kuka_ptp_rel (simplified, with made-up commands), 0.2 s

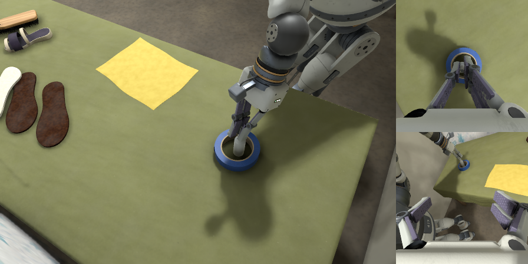R joints 137 68 96 126 136 55 3, 332 -80 299, 8 82 -57, 84 -36 -41, 120. L joints 161 -10 -46 117 -99 37 -72, 424 418 100, 34 14 -93, 38 -92 0, 8. Torso joints 363. Camera 563 736 618, -7 -55 -83, -97 23 -7

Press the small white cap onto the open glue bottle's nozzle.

L: PTP_REL {A1 0.41, A2 -0.27, A3 1.14, A4 1.21, A5 3.54, A6 -2.57, A7 -3.33}
L: GRIP(0.0)
